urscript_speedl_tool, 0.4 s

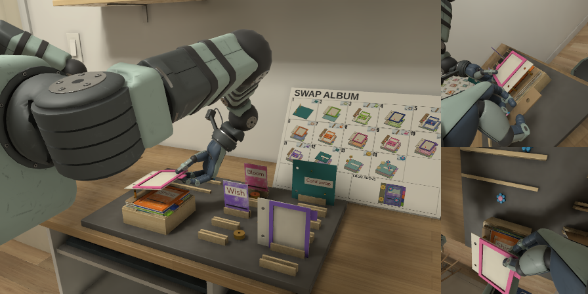R -106 348 817, -92 16 -37, 13 99 10, 0, tips 13 34 104, 18 45 106, 3 43 106, -10 41 102. L -257 350 889, -4 100 -7, -88 0 48, 10, tips 15 -24 91, 15 -54 91, 5 -38 54, -8 -36 48. Base. Camera 470, -1 33 94, 100 3 0

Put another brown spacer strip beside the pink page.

speedl(in_tool([-0.002, 0.001, 0.002, 0.00, -0.01, 0.00]), a=5) # right
rq_move(255) # right
set_thumb([0.000, 0.000, 0.000]) # right
set_index([0.000, 0.000, 0.000]) # right
set_middle([0.000, 0.000, 0.000]) # right
set_ring([0.000, 0.000, 0.000]) # right
speedl(in_tool([0.001, -0.001, 0.000, 0.01, 0.00, 0.02]), a=5) # left
rq_move(255) # left
set_thumb([0.000, 0.000, 0.000]) # left
set_index([0.000, 0.000, 0.000]) # left
set_middle([0.000, 0.000, 0.000]) # left
set_ring([0.000, 0.000, 0.000]) # left
set_base([0.000, 0.000, 0.000])
